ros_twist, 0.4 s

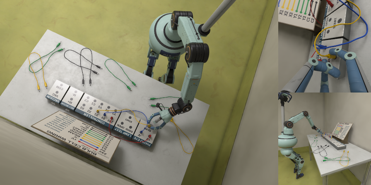R 617 -114 98, 50 -72 -48, -28 39 -88, 33, tips 0 28 103, 20 11 146, -20 11 147. Base. Camera 881 -323 1531, -31 8 -95, -9 99 11

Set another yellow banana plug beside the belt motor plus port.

twist: {linear: {x: -0.021, y: 0.032, z: 0.021}, angular: {x: 0.00, y: 0.00, z: 0.00}}
gripper: {position: 0.033}
thumb: {thumb_x: 0.000, thumb_y: 0.000, thumb_z: 0.000}
index: {index_x: 0.000, index_y: 0.000, index_z: 0.000}
middle: {middle_x: 0.000, middle_y: 0.000, middle_z: 0.000}
cmd_vel: {linear: {x: 0.000, y: 0.000}, angular: {z: 0.000}}
